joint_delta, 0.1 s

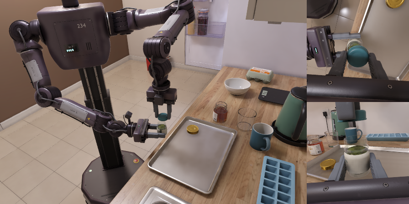R joints 28 -5 -72 56 2 19 -154, 471 304 88, 38 93 0, 93 -38 0, 42. L joints 109 57 -118 103 -76 7 103, 469 307 174, 0 1 -100, 51 86 1, 42. Torso joints 887. Camera 1154 148 684, -83 15 -53, 22 97 -7

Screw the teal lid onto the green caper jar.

R501500500502500497500490 L493490481500529498542490 T498
